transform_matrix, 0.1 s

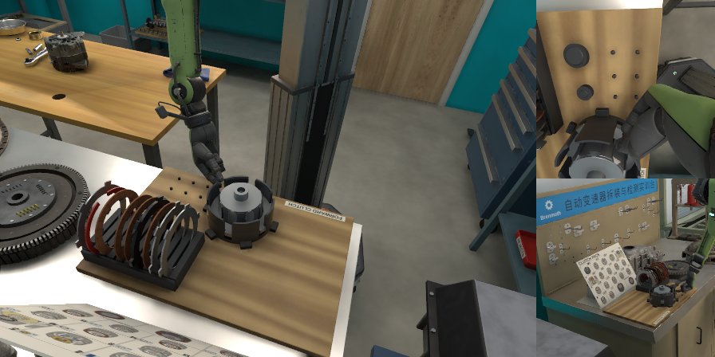R 75 -458 73, 94 1 -34, -34 4 -94, 3, tips 15 33 124, 16 60 125, 6 43 66, -10 41 60. Base. Camera 606 -745 617, -58 48 -66, 59 81 7
matrix: -0.003 -0.336 0.942 0.075 -0.999 0.041 0.012 -0.458 -0.042 -0.941 -0.336 0.073; gripper: 0.003; thumb: 0.015 0.033 0.124; index: 0.016 0.060 0.125; middle: 0.006 0.043 0.066; ring: -0.010 0.041 0.060
base: 0.000 0.000 0.000

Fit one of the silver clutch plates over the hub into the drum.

matrix: 0.084 -0.290 0.953 0.067 -0.994 0.045 0.101 -0.460 -0.072 -0.956 -0.284 0.092; gripper: 0.007; thumb: 0.014 0.031 0.124; index: 0.015 0.062 0.125; middle: 0.006 0.045 0.070; ring: -0.010 0.041 0.065
